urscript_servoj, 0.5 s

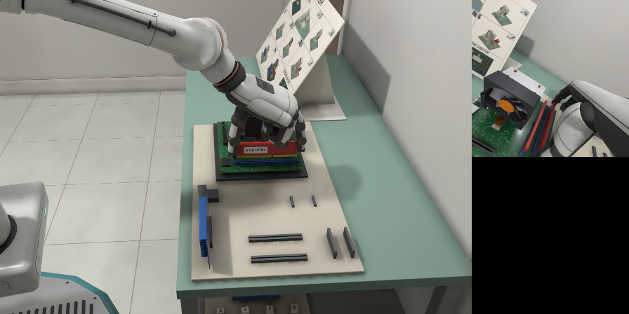R joints 4 9 103 -8 34 -2, 692 -19 73, 3 8 -100, 98 -18 1, 87, tips 20 -8 176, 21 138 177, 9 64 89, -14 61 79, -31 60 72. Torso joints 298. Base. Camera 427 -814 644, 19 79 -58, 97 -24 0
servoj([0.0783, 0.1636, 1.7990, -0.1335, 0.5949, -0.0359])
rq_move(91)
set_thumb([0.020, -0.008, 0.176])
set_index([0.021, 0.138, 0.177])
set_middle([0.009, 0.064, 0.089])
set_ring([-0.014, 0.061, 0.079])
set_little([-0.031, 0.060, 0.072])
set_torso([0.298])
set_base([0.000, 0.000, 0.0000])

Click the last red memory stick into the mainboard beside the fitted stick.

servoj([0.0790, 0.1543, 1.8301, -0.1256, 0.5460, -0.0141])
rq_move(119)
set_thumb([0.021, 0.041, 0.178])
set_index([0.024, 0.089, 0.177])
set_middle([0.009, 0.063, 0.089])
set_ring([-0.015, 0.061, 0.079])
set_little([-0.030, 0.059, 0.073])
